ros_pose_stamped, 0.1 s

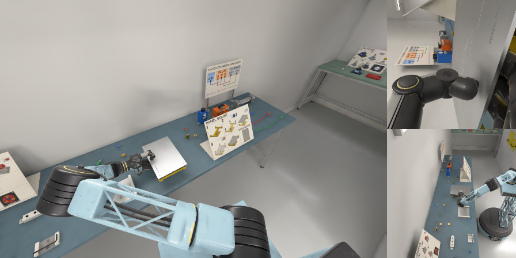R 687 143 123, 17 -98 -15, -4 14 -99, 11, tips 0 17 135, 30 38 180, 0 51 178, -30 37 179. Base. Camera 16 170 927, 68 -30 -67, -40 -92 0
pose: {position: {x: 0.6866, y: 0.1433, z: 0.1225}, orientation: {x: -0.068, y: 0.754, z: -0.651, w: 0.051}}
gripper: {position: 0.0112}
thumb: {thumb_x: 0.0000, thumb_y: 0.0166, thumb_z: 0.1352}
index: {index_x: 0.0303, index_y: 0.0378, index_z: 0.1799}
middle: {middle_x: 0.0000, middle_y: 0.0511, middle_z: 0.1775}
ring: {ring_x: -0.0303, ring_y: 0.0368, ring_z: 0.1788}
base: {forward: 0.0000, left: 0.0000, turn_left: 0.000}

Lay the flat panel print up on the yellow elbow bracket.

pose: {position: {x: 0.6864, y: 0.1433, z: 0.1192}, orientation: {x: -0.069, y: 0.748, z: -0.659, w: 0.050}}
gripper: {position: 0.0000}
thumb: {thumb_x: 0.0000, thumb_y: 0.0278, thumb_z: 0.1287}
index: {index_x: 0.0303, index_y: 0.0527, index_z: 0.1809}
middle: {middle_x: 0.0000, middle_y: 0.0540, middle_z: 0.1785}
ring: {ring_x: -0.0303, ring_y: 0.0513, ring_z: 0.1798}
base: {forward: -0.0001, left: 0.0000, turn_left: 0.000}
